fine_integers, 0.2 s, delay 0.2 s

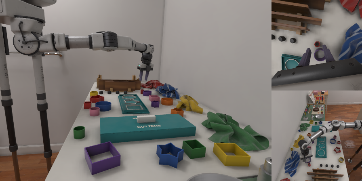R 684 533 114, -15 15 -98, 71 70 0, 40. Base. Camera 886 -621 272, -21 95 -21, 97 23 4
68414,53269,11413,-11330,-27159,-1183,3959,0,0,0

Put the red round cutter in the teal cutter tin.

68259,53236,9538,-11209,-27208,-1181,3959,27,21,0
